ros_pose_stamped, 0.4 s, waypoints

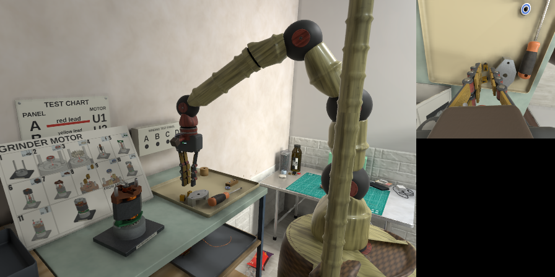R 489 239 70, -1 0 -100, -94 -34 1, 18. Camera -244 781 440, 74 -64 -22, -65 -76 0
pose: {position: {x: 0.4891, y: 0.2389, z: 0.0701}, orientation: {x: 0.819, y: -0.573, z: -0.004, w: 0.002}}
gripper: {position: 0.0184}

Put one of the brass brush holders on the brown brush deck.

pose: {position: {x: 0.4894, y: 0.2395, z: 0.0392}, orientation: {x: 0.820, y: -0.572, z: -0.001, w: 0.004}}
